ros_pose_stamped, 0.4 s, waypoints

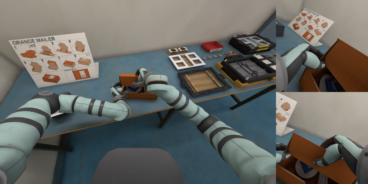R 531 6 146, 28 41 -87, 96 -4 29, 43, tips 12 11 105, 17 65 106, 4 68 105. L 533 106 94, 89 -35 -28, -37 -93 0, 5, tips 14 -29 104, 18 -48 106, 3 -47 105. Base. Head 0 46. Camera 161 0 554, 56 0 -83, 0 -100 0
right_pose: {position: {x: 0.5312, y: 0.0065, z: 0.1465}, orientation: {x: -0.677, y: -0.690, z: -0.253, w: 0.046}}
right_gripper: {position: 0.0435}
right_thumb: {thumb_x: 0.0118, thumb_y: 0.0105, thumb_z: 0.1048}
right_index: {index_x: 0.0174, index_y: 0.0654, index_z: 0.1056}
right_middle: {middle_x: 0.0038, middle_y: 0.0679, middle_z: 0.1051}
left_pose: {position: {x: 0.5326, y: 0.1055, z: 0.0938}, orientation: {x: 0.785, y: -0.151, z: 0.590, w: 0.112}}
left_gripper: {position: 0.0053}
left_thumb: {thumb_x: 0.0138, thumb_y: -0.0294, thumb_z: 0.1044}
left_index: {index_x: 0.0178, index_y: -0.0480, index_z: 0.1060}
left_middle: {middle_x: 0.0029, middle_y: -0.0466, middle_z: 0.1051}
base: {forward: 0.0000, left: 0.0000, turn_left: 0.000}
head: {pan: 0.002, tilt: 0.799}

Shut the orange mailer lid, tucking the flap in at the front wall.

right_pose: {position: {x: 0.5311, y: 0.0065, z: 0.1446}, orientation: {x: -0.677, y: -0.690, z: -0.252, w: 0.047}}
right_gripper: {position: 0.0279}
right_thumb: {thumb_x: 0.0118, thumb_y: 0.0175, thumb_z: 0.1038}
right_index: {index_x: 0.0173, index_y: 0.0651, index_z: 0.1056}
right_middle: {middle_x: 0.0028, middle_y: 0.0629, middle_z: 0.1051}
left_pose: {position: {x: 0.4938, y: 0.1226, z: 0.1026}, orientation: {x: 0.782, y: -0.169, z: 0.586, w: 0.126}}
left_gripper: {position: 0.0150}
left_thumb: {thumb_x: 0.0128, thumb_y: -0.0254, thumb_z: 0.1044}
left_index: {index_x: 0.0178, index_y: -0.0525, index_z: 0.1048}
left_middle: {middle_x: 0.0030, middle_y: -0.0528, middle_z: 0.1050}
